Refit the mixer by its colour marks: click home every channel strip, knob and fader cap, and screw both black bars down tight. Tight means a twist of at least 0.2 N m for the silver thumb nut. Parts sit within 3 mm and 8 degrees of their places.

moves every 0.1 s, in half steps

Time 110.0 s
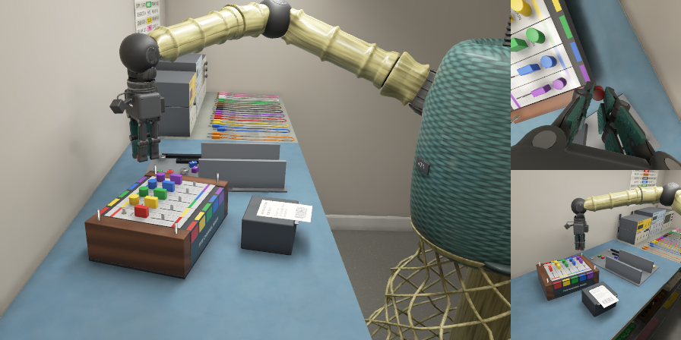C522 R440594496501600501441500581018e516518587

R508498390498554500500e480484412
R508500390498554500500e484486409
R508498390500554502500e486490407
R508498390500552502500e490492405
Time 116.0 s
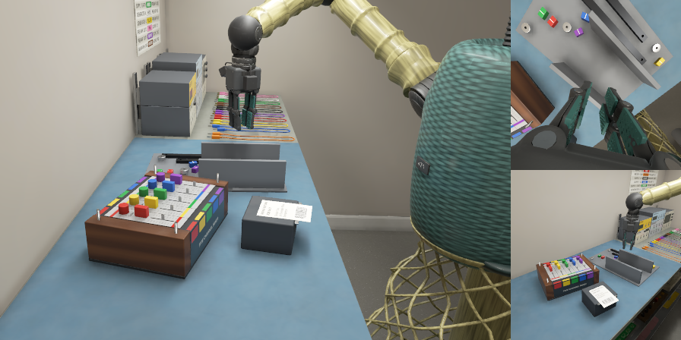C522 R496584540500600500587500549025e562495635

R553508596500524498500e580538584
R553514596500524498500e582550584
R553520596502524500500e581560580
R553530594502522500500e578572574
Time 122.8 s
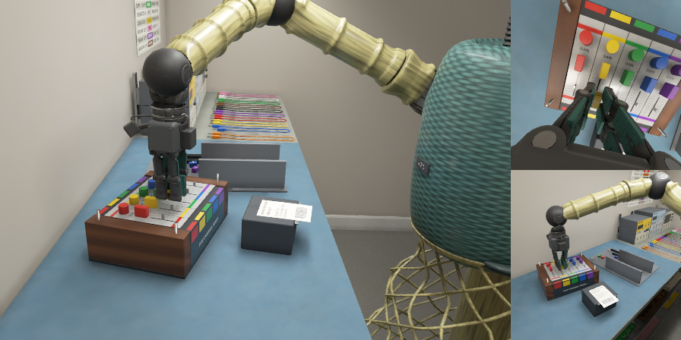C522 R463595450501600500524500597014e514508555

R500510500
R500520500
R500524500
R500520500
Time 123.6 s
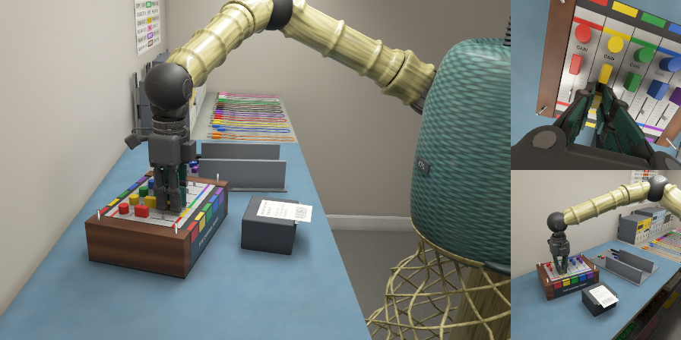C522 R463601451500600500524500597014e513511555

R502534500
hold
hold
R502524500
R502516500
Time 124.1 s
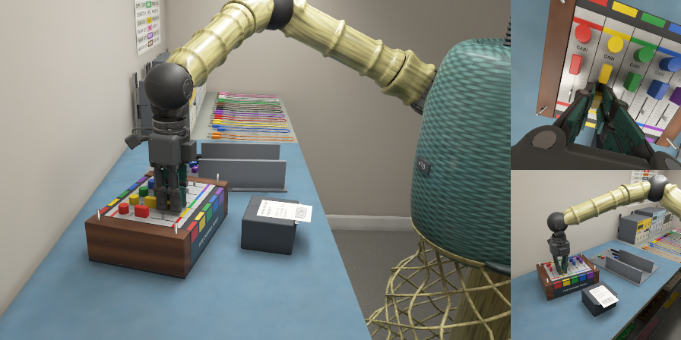C522 R463601451500600500524500597014e513510555

R502506500
R502498500
R502496500
hold
hold
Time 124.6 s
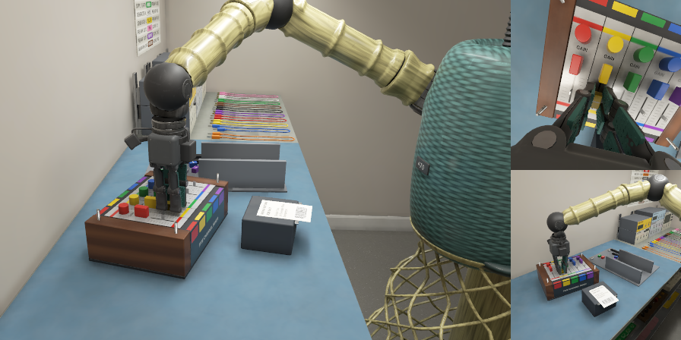C522 R463601451500600500524500597014e513510555

R502496500500500498510
R502496500500500498507e496506503
Re496506503
hold
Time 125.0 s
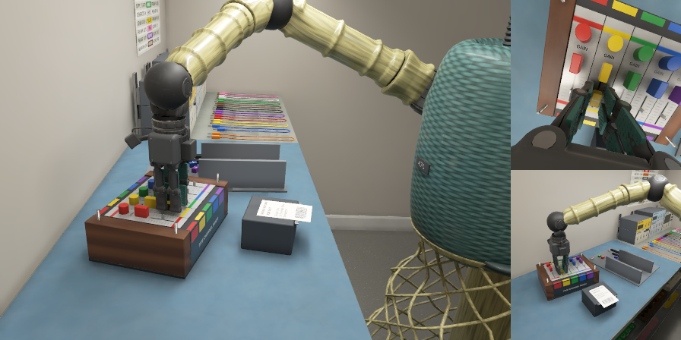C522 R463601451501600500524500597021e513510555

R500482498
R500452500
R499444524500496500500e514478526
R499464567500490500500e513488565
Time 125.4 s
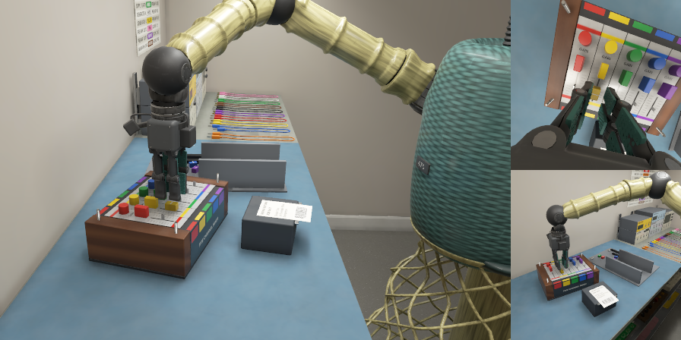C522 R463593452501600500523500597021e515507557

R495488601500484500500e514496591
R493496614500482500500e515500601
R496500611500482500500e517506599
R496500611500480500500e521508598
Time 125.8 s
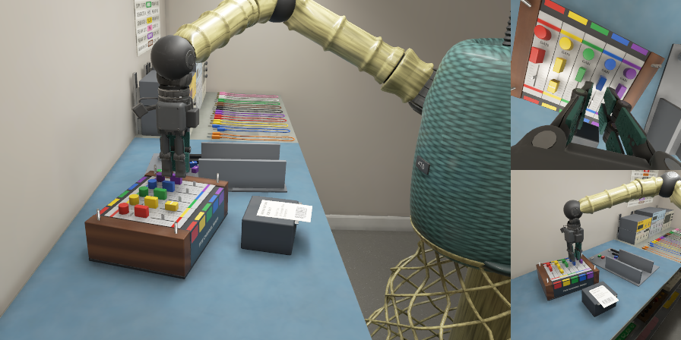C522 R462591475500600500511500599021e518506578

R495500614502480500500e525512596
R494500612502482500500e528512591
R496500609502482500500e532512589
R496498609500482500500e533514586
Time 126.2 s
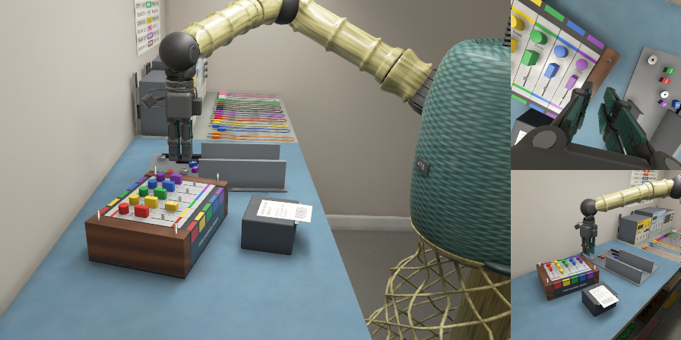C522 R461592496500600500498500600021e524509599

R494498612500482500500e537516586
R494500612502480500500e539518582
R494502612502480500500e540518577
R496500609502482500500e542520575
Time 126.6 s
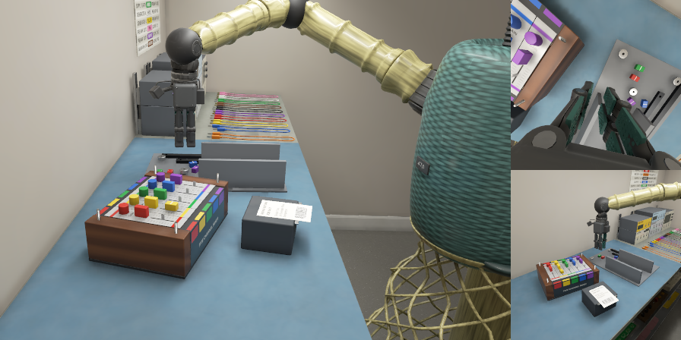C522 R460591521500600500483500599021e533513617

R496504607500482500500e542524571
R496512609500482500500e541528567
R496526607502482500500e541532563
R495542601502484500500e536538558
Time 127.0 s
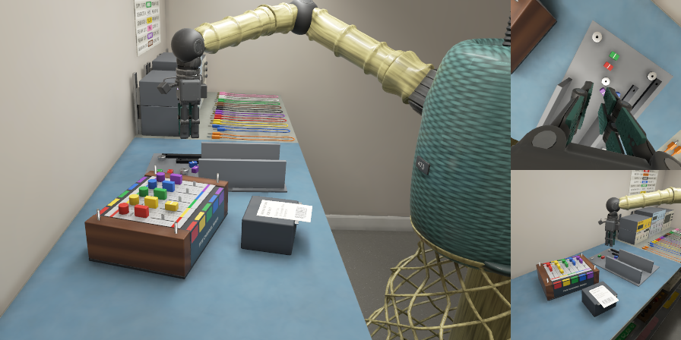C522 R459594548500600500468500595021e542519633

R495558585502486500500e526540547
R497578567502488500500e517540534
R499582542500492500500e507536521
R501570520e499528510
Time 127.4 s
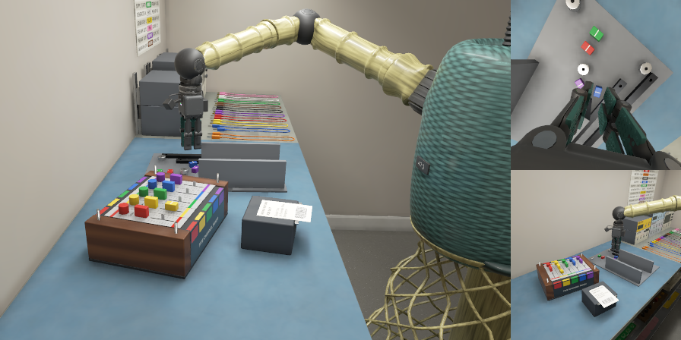C522 R458610563501600500460501592021e546528641

R501544506e496518503
R500520500
hold
hold
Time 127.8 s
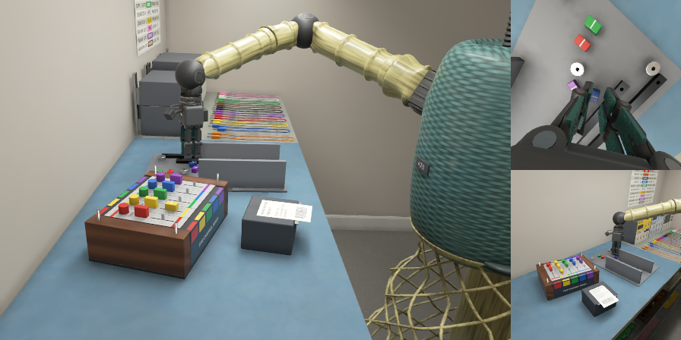C522 R458616564500600500460501592021e546530641

hold
R502510498
R502522498502502500500
R500526500
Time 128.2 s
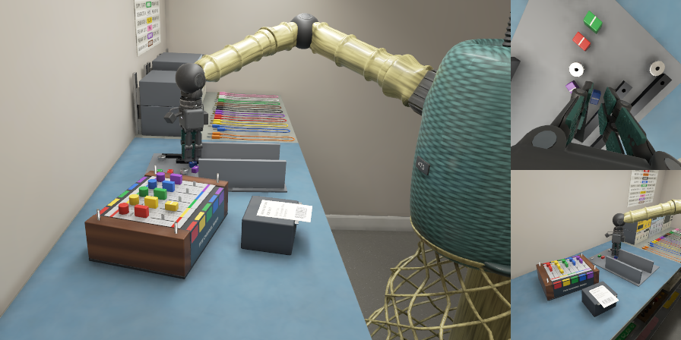C522 R458619564500600500461500592021e545531641

R500522500
R500514500
hold
hold
hold
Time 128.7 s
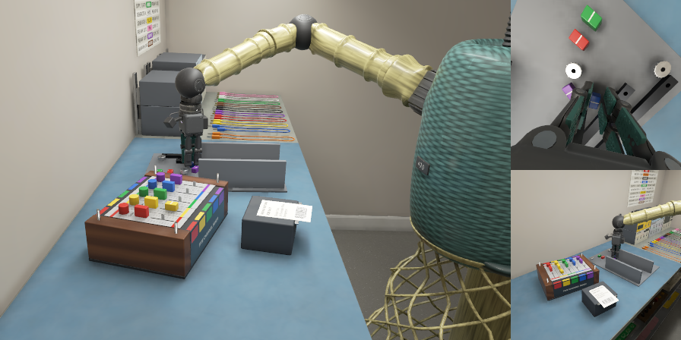C522 R458622564500600500461500592021e545531640

R502498498500500500479
hold
hold
hold
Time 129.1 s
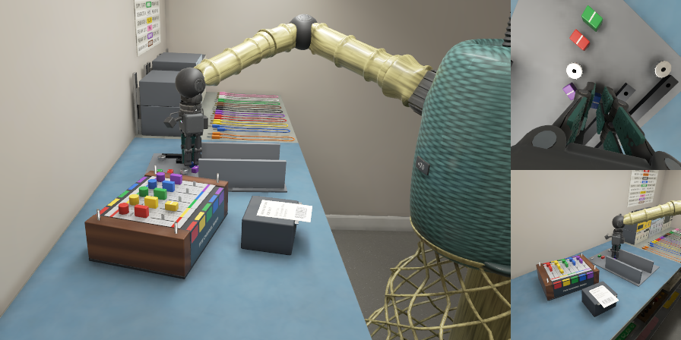C522 R458621564500600500461500592014e545531640

hold
hold
R500482500
R500454500e511488507
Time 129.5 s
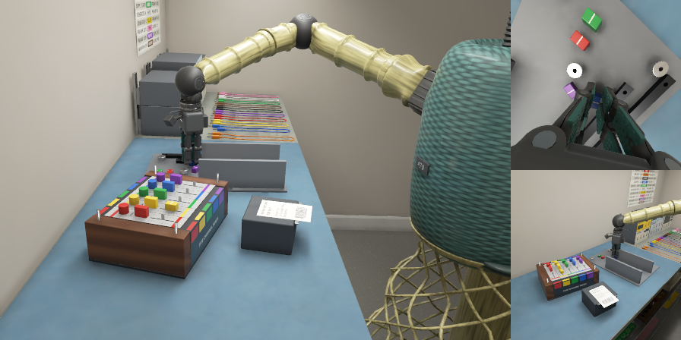C522 R458619564500600500461500592014e545531640

R500424498e513482506
R502404498e517470504
R502398488500502500500e511462494
R502402467500506500500e502458484
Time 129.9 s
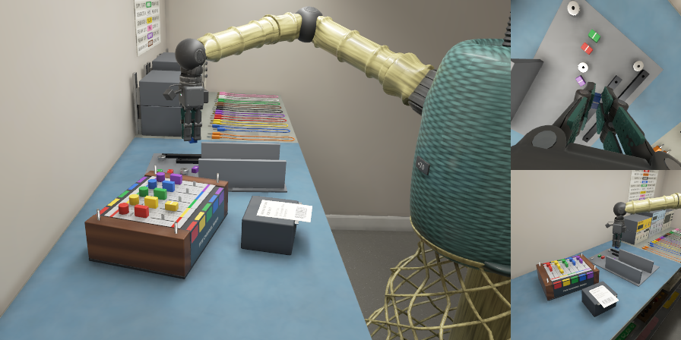C522 R458599562500600500462500592014e548525641

R504426441500512500500e486460470
R509462412502516500500e468468454
R510490394500520498500
R510498388500522498500
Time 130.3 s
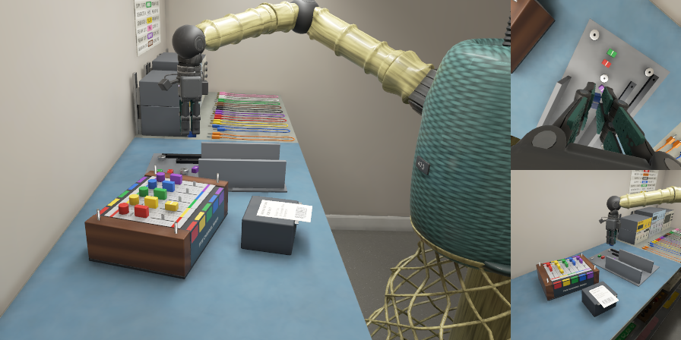C522 R460591543500600500474500597014e542517632

R510498392500522500500e457474435
R512498392498522500500e459480435
R512502390498522500500e459480431
R512502390500522500500e460480427
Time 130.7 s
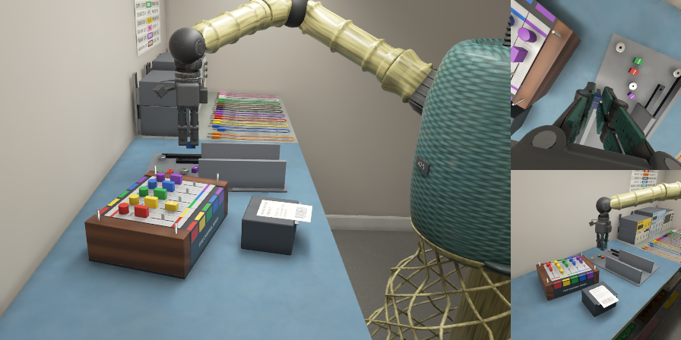C522 R462591520501600501491499600014e533512617

R510500390500522500500e462480422
R510498390498522500500e465480420
R512498392498522500500e467482418
R512500392500522500500e469484415
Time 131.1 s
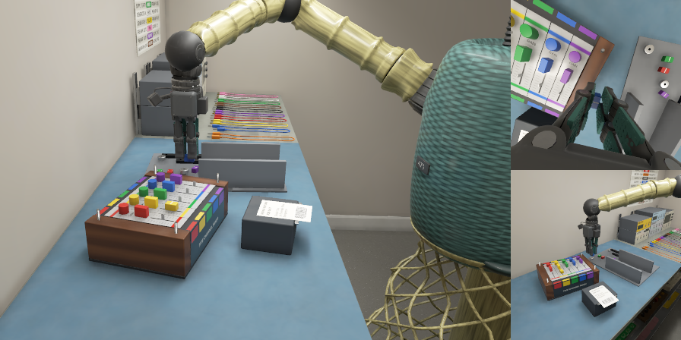C522 R465591496501600501507499600014e525507599

R510502392500522500500e470488413
R510504394498520500500e474488413
R510508408498518500500e480492424
R509510428498514500500e484498440
